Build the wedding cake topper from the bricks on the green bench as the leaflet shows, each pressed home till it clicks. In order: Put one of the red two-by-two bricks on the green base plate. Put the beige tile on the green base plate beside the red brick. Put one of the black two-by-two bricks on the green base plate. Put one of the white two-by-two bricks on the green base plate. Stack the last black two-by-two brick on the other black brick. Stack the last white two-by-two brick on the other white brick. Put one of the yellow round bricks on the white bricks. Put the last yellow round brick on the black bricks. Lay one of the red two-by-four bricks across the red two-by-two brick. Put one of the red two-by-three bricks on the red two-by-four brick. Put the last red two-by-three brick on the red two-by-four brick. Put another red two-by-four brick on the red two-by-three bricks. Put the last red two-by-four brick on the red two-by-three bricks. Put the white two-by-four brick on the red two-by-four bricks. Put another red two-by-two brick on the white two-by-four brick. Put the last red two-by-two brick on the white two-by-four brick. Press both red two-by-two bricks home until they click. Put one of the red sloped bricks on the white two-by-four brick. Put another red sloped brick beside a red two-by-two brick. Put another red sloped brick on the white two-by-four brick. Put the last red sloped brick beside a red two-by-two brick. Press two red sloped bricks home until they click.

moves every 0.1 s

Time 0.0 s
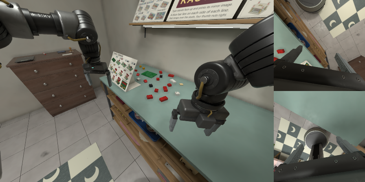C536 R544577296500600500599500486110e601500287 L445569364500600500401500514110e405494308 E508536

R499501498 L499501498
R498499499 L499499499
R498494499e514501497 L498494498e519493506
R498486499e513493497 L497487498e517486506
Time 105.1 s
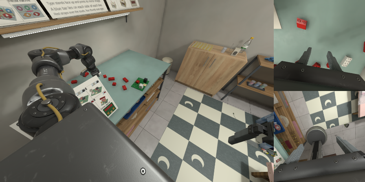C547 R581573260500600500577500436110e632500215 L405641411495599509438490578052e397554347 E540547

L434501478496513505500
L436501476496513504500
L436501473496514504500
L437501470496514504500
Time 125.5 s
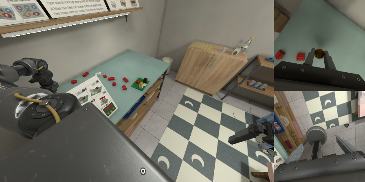C547 R581572260500600500577500436110e632499215 L338642367467594500526509596030e369551307 E540547

L569501533497520493500e516507535
L567499532499521493500e515503533
L567499533500522493500e517504533
L567498533501522494500e517505532
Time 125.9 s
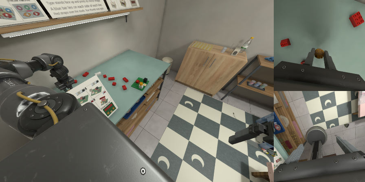C547 R581572260500600500577500436110e632500215 L363641381476597507553507584030e372552316 E540547

L567498533502521494500
L567499531502521495500
L567498529501521496500
L568498527501521497500
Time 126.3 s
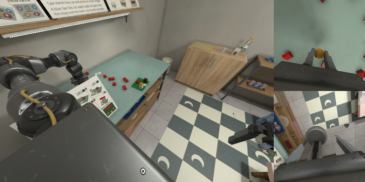C547 R581573260500600500577500436110e632499215 L389641394485598515576501565030e378553326 E540547

L569499526501521497500
L569500525501520498500
L569500524501520499500
L568500522501519500500
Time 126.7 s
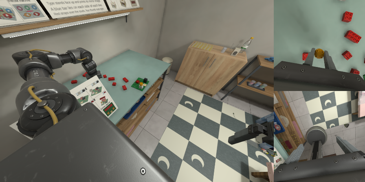C547 R581573260500600500577500436110e632499215 L415641404492598520591499542030e389552339 E540547

L569501521501519500500
L569500520502519500500
Re488494519 L569499519502519500500e541500530
L569498517502518501500
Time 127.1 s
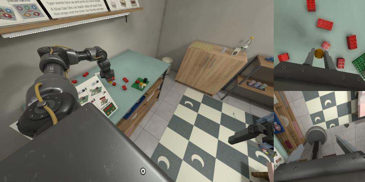C547 R581573260500600500577500436110e632499215 L438641412497597523598499520030e404553352 E540547

L571497517502518501500
L571497515502518500500
L570496515503517500500
L571495514503517500500
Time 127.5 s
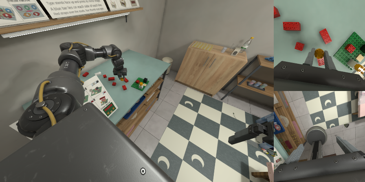C547 R581572260500600500577500436110e632500215 L469639420503596527600499493030e423552362 E540547

L571494512504517500500
L570494510504516499500
L570493509504516499500e547500510
L571494510504516500500
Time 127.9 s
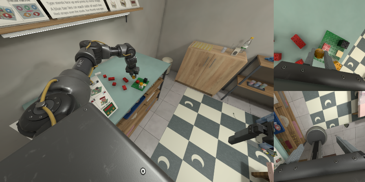C547 R581573260500600500577500436110e632500215 L497636424510595530595500470030e444552367 E540547

L570496510505516500500
L564501509505514500500
L551506507504511499500
L534510505503507499500
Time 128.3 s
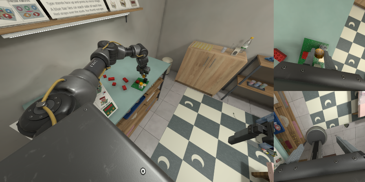C547 R581573260500600500577500436110e632500215 L520637428515593533589502454030e464553368 E540547

L519513503502504500500
L508511502
hold
hold
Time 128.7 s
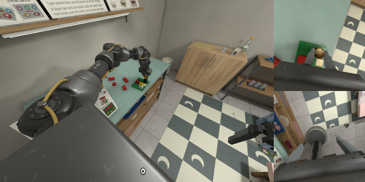C547 R581573260500600500577500436110e632500215 L523640429516593534588502452030e470555367 E540547

hold
hold
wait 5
L501502498500499499500
L500505497499499499500
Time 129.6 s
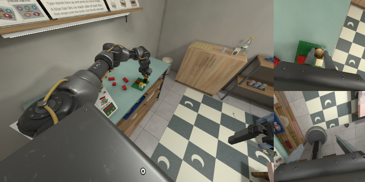C547 R581573260500600500577500436110e632500215 L523641429517593534588502452030e470556367 E540547

L500506497
L500506498
L501505499
L501505499
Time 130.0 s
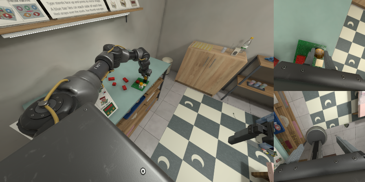C547 R581573260500600500577500436110e632500215 L523643429517593533588501452030e470557367 E540547

L500506499
L500508499
L499510499
L499512499499500501500
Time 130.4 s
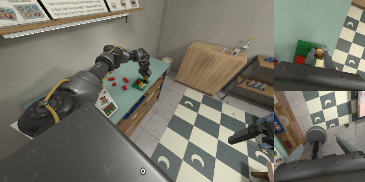C547 R581573260500600500577500436110e632500216 L523644430517592534588501452030e470558368 E540547

hold
hold
hold
L500505499500500501500
L501501499500500500510
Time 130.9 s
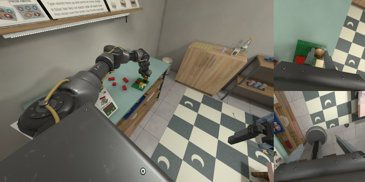C547 R581573260500600500577500436110e632500216 L523644430517593534588501452030e470558367 E540547

L501500499
hold
hold
L501498497
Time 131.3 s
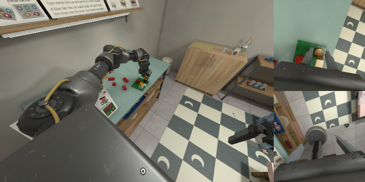C547 R581573260500600500577500436110e632500215 L523644429518593533588501452040e470558367 E540547

L500491496
L496482495500499500540
L482470492501496500540
L465463489501492500530
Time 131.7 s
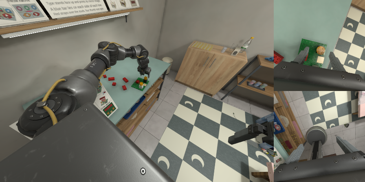C547 R581573260500600500577500436110e632500215 L519635427516592535589501455076e464554367 E540547

L447468486501488499500
L437480485501485499500e432490496
L432489486501484499500
L431491486502484499500
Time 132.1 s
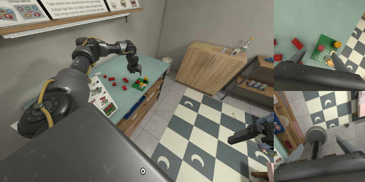C547 R581573260500600500577500436110e632500215 L495627423511591540596500474084e441548367 E540547

L430491486502484499500
L431490485502483499500
L431489485502483499500
L434490485503484498500
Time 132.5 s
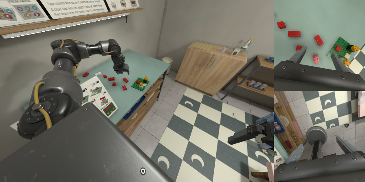C547 R581573260500600500577500436110e632500215 L467623417503589545600499496084e418548359 E540547

L442491487503486498500
L455493489502489499500
L469495492501493500500
L480497494501495500500
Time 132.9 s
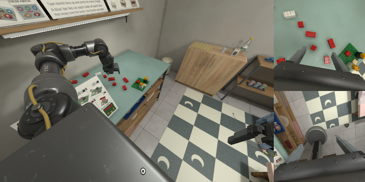C547 R581573260500600500577500436110e633500215 L449620414499588548600497509084e402549351 E540547

L492499497
L498500498
hold
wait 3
L503500497
